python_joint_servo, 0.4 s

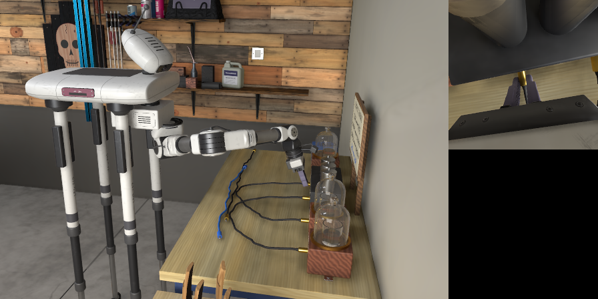R joints 49 107 -92 103 -91 71 56, 819 33 47, 37 2 -93, 1 -100 -1, 14. Torso joints 543. Base. Camera 822 -1597 728, -20 93 -32, 98 21 1
arm.servo_j([0.857, 1.871, -1.602, 1.799, -1.595, 1.239, 0.984])
arm.gripper.move(0.014)
torso.move(0.543)
base.move(0.000, 0.000, 0.000)

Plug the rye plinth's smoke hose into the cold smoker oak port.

arm.servo_j([0.859, 1.871, -1.601, 1.798, -1.593, 1.240, 0.982])
arm.gripper.move(0.028)
